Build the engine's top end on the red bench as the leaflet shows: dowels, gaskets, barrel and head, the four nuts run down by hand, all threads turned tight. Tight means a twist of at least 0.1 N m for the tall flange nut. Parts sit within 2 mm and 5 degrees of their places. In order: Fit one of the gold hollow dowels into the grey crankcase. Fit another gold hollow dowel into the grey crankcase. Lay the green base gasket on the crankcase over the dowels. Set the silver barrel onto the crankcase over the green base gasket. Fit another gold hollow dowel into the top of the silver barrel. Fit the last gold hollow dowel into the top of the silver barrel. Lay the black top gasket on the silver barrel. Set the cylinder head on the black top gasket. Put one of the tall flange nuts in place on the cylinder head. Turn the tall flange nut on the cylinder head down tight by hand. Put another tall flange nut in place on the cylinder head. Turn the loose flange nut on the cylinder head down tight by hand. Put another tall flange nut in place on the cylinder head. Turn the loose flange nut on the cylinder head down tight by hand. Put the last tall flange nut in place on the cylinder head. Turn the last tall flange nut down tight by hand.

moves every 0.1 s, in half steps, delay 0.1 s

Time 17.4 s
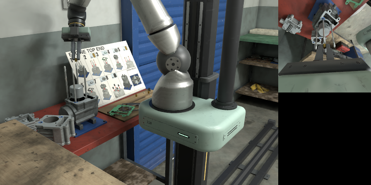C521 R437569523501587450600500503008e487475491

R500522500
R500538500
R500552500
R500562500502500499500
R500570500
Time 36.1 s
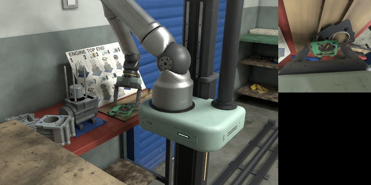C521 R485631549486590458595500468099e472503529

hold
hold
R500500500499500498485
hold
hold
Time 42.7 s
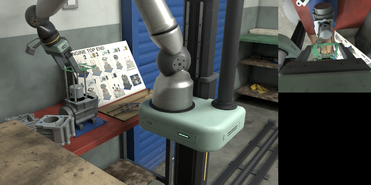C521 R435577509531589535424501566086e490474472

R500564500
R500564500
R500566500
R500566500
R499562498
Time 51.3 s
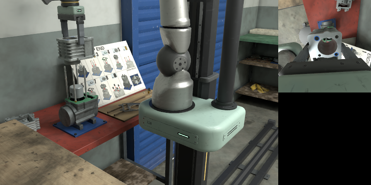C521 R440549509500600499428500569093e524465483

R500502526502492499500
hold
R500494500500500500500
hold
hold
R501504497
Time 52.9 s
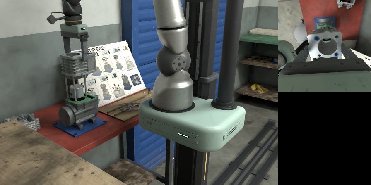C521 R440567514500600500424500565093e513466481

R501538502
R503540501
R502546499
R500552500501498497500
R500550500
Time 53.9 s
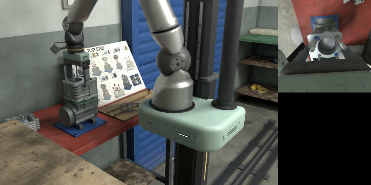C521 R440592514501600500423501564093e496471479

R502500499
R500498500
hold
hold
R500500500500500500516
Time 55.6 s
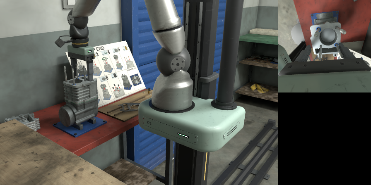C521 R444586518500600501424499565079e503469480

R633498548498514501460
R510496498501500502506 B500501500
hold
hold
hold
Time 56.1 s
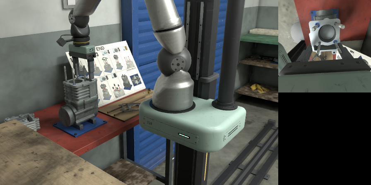C521 R445586519501600501423500564078e502469481

hold
R500500500
hold
R498500501500500500460
R502498506500500500460
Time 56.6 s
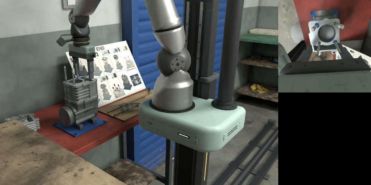C521 R445586519501600501423500564077e503469481

R512496508500500500522
R535490511
R524488531
R522490532
R518490523
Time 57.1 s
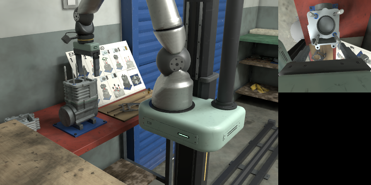C521 R449584524500600501423500564095e505468482

R510496513
hold
R501500502
hold
hold
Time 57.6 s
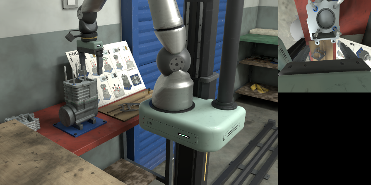C521 R452583527500600501423500564095e507467483

hold
hold
R497500499
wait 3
R514508512500502500500
R532518524500504500460
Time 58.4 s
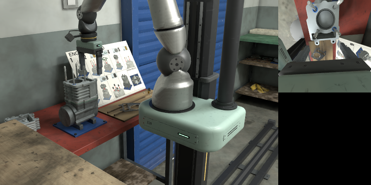C521 R451583527500600501423500564095e507467483

R551530539500508500460
R564538549500510500460
R571542555500510500469
R573542556500510500500
R573542556500510500500
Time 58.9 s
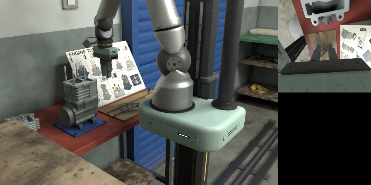C521 R468593539500600501429500570024e505468487

R571542555500510500500
R571542555500510500500
R573542554500510500500
R573542556500512500500
R571542557500510500500
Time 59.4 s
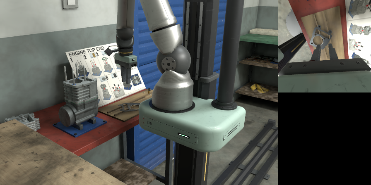C521 R488605554500600500436500577024e499472500

R571542557500510500500
R571542557502510499500
R571542557502510499500
R571542555500510500500e512534575
R573542554500512500500e516538576
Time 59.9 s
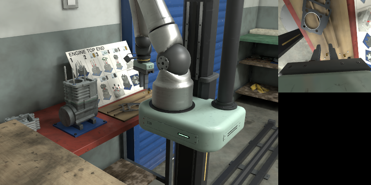C521 R508616570500600500444500583024e499480521

R570540553500510500500e523536571
R555532542501508502500e523530555
R536522528e517520536
R519510514502502499500e510510518
hold
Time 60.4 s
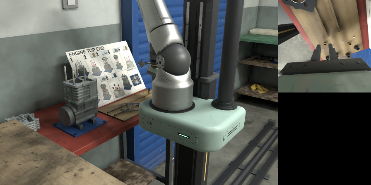C521 R523625581499600500450500587024e504489537

hold
hold
R501508502
R501516502
R499528503
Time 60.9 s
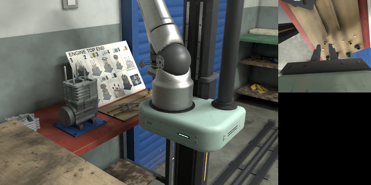C521 R523627581500600500451500587024e505489538

R499534503
R500530500
R500520500
R500510500
hold
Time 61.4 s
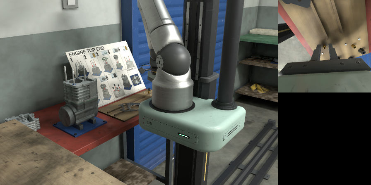C521 R523634581500600500451500587024e506494544

hold
R500500500500500500476
hold
hold
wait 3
R500492500
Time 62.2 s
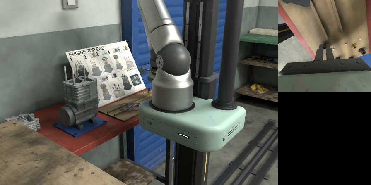C521 R523634581500600500451500587008e506494544

R500482500
R497472497
R490464491
R470454480
R452444468499502498500
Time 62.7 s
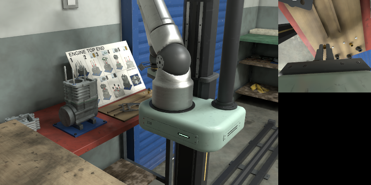C521 R522628581500600500451499587008e505490539

R439440458
R433438454500502500500
R432436452
R432436451498502501500
R430436451
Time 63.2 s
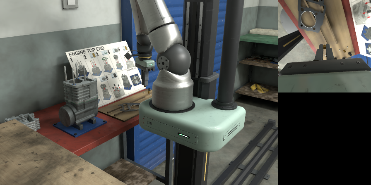C521 R506611570500600501452499588008e498478517

R431436453500502500500
R431438453500502500500
R431438453498502501500
R431436453498502501500
R430436451500504500500
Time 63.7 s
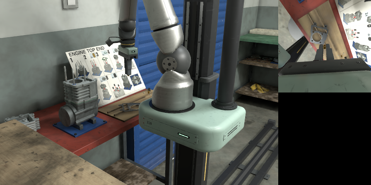C521 R486593557500600500453500589008e504470496

R430440451
R427444450
R425452449498502501500
R421460446
R419468445500502500500
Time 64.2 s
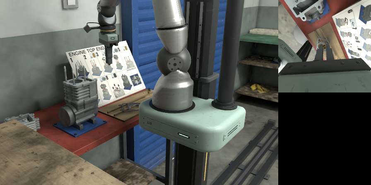C521 R466577543500600501455499590008e514466487

R417474442500502500500
R414478440498502501500
R418480443498502501500
R435484454
R454488467
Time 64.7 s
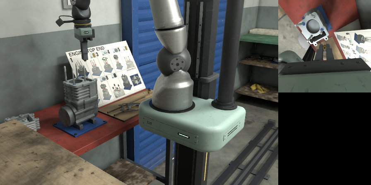C521 R443570528500600500457500590008e508467482

R476494484
hold
hold
R501500502500502500500
hold
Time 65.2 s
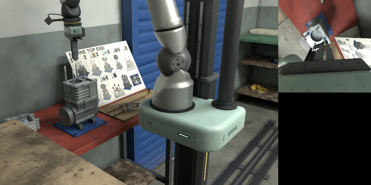C521 R437568523500600500457500590008e505468481

hold
R500502500
R500504500
R502508499
R502510499
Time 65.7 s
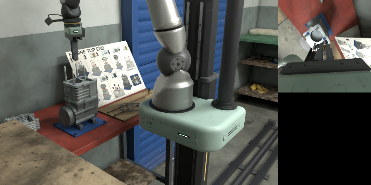C521 R437569523500600500458500591008e505468481

R500512500
R500518500
R500530500
R500542500
R500554500
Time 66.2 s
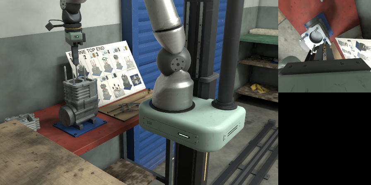C521 R437575523500600500458500591008e502469481

R500560500
R500550500
R500536500
R501522502
R500512500500500500515
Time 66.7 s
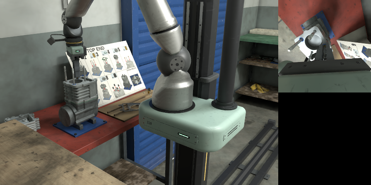C521 R437588523500600500458500591008e494472481

R500506500
R500502500
hold
hold
hold
R508492503
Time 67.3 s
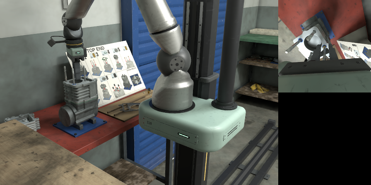C521 R437589523500600500458500591023e492472481

R517482510
R534476525500504500500
R547478541500510500500
R559488558500516500500
R566500570500522500500
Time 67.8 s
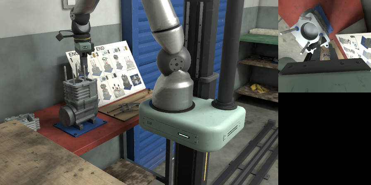C521 R446584530500600500463500593023e499470483

R568512574500526500500
R568522574500526500500
R565534572500524500500
R564542571502524499500
R562546571502526499500
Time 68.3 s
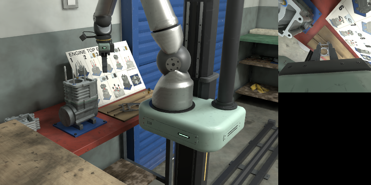C521 R464590550499600500486500599023e499471490

R564546569500526500500
R564546569500526500500e464530554
R562546570502526499500
R562546570502524499500
R564544571500524500500
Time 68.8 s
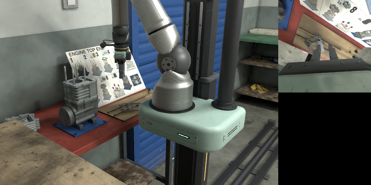C521 R482603569500600500511500599023e489478505

R564544569500526500500
R564546569500526500500
R562546570500524500500
R562546571502524499500
R562544570502526499500
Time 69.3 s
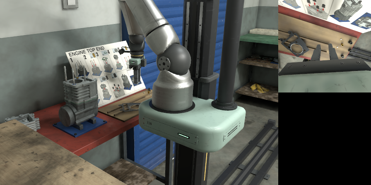C521 R498614586500600499532501595023e487489526

R562542565501526502500e510552570
R550536553501520502500e510544554
R533524536502512499500e509530537
R517512519502506499500
hold
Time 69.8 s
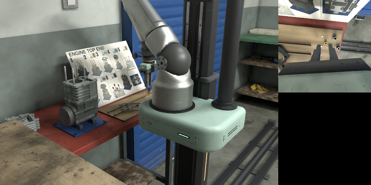C521 R513625602500600500550500587023e490501543

hold
hold
hold
R500508500
R500516500
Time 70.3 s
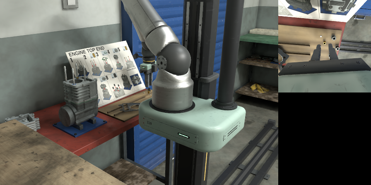C521 R513625602500600500550500586023e490502543

R500528500
R500536500
R500532500
R500520500
R500508500
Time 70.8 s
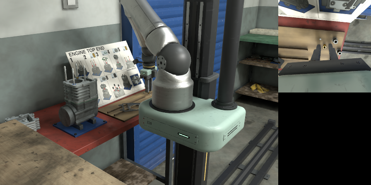C521 R513633602500600500551500586023e491506547

hold
hold
R500500500500500500476
hold
hold
hold
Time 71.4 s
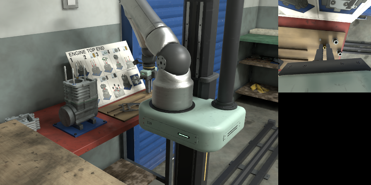C521 R513634602500600500551500586009e491506548

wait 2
R500494500
R500484500
R498474496
R492466490500498500500
R478456473500494500500
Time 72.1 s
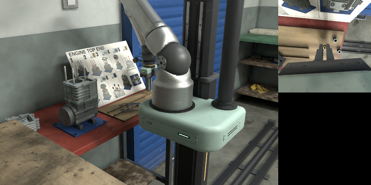C521 R513629602500600501550500586008e491504546

R465450452499490498500
R455446439499486498500
R450446432498484501500
R449446430498484501500e492450419
R447446431500482500500e493452416
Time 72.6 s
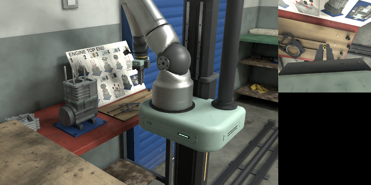C521 R502615587500600501540500592008e488491530

R446444429500482500500
R449444430497484499500
R447446431497484499500
R445446432500484500500
R447444431500484500500
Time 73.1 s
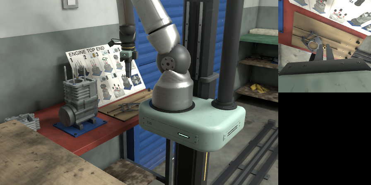C521 R487600568500600500524500597008e490478506

R449444430500484500500
R447444431500484500500
R448446428497484499500
R446446429497482499500
R447444431500482500500
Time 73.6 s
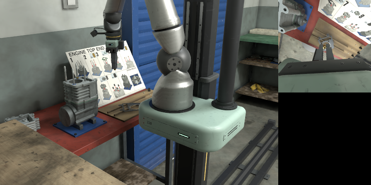C521 R472584549500600500509500600008e504469488

R447444431500484500500
R447446431498484501500
R446450429498484501500
R446454427500484500500
R443468426500482500500
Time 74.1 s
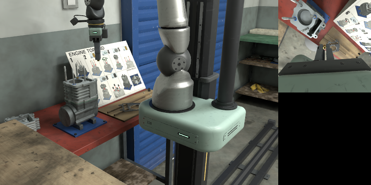C521 R457569529500600500493500600008e520465484

R442484424498482501500
R441500421498484501500
R442510423500484500500
R452510438500488500500
R466508456498492501500
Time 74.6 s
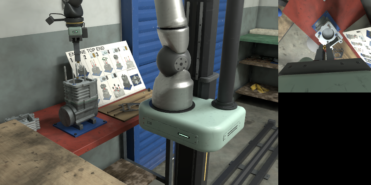C521 R441567509501600501477499597008e516465480

R484504478
R495502493
R500500500
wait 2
R501502502
R500504500
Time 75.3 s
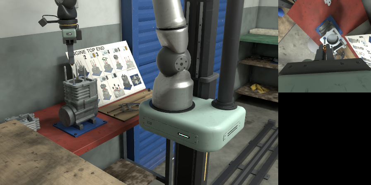C521 R438568504500600500475500597008e513466478

R500506500
R500510500
R500514500
R500518500
R500528500
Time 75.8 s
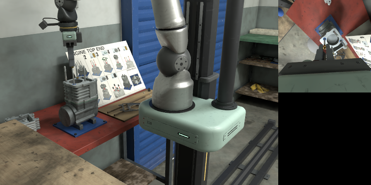C521 R438571504500600500475500597008e511466478

R500542500
R500556500
R500560500
R500550500
R500536500
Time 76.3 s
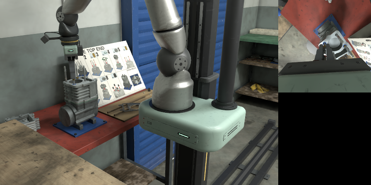C521 R438584504500600500475500597008e503469476

R501522502
R500512500500498500515
hold
hold
hold
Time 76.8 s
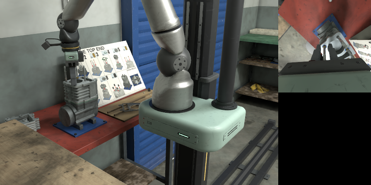C521 R438588505500600500474500596023e499470475

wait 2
R500478500
R500452500
R501424502
R507410506
R526426521500502500500
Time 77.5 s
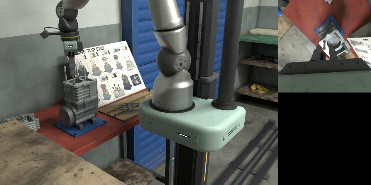C521 R438576505500600500474500596023e506468477

R549458538500502500540
R563496552500504500540
R570526558500504500540
R567550556500502500540
R563566552502502499540
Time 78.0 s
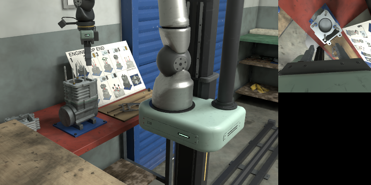C521 R451571515499600500476500597065e521465483

R561572548
R559574549500504500500
R560574551500504500500
R560574551
R562572550502502499500
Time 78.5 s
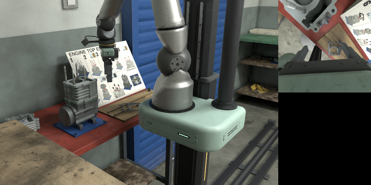C521 R470592530500600500479500598105e512466484

R560572551500504500500
R560574551500504500500
R562574550
R560572551502502499500
R559570549
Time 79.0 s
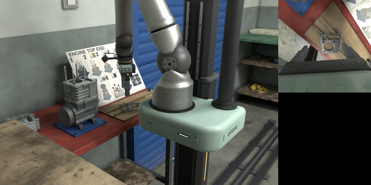C521 R487613544500600500482500598105e494474499

R549556538501502502500
R535538527501502502500
R517520515
hold
hold
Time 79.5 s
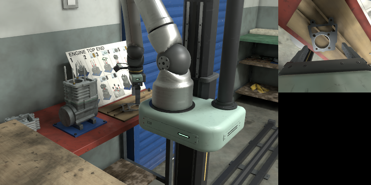C521 R497624552499600500483500599105e494481519

hold
R500508500e493508505
R502520499
R502532499
R500538500
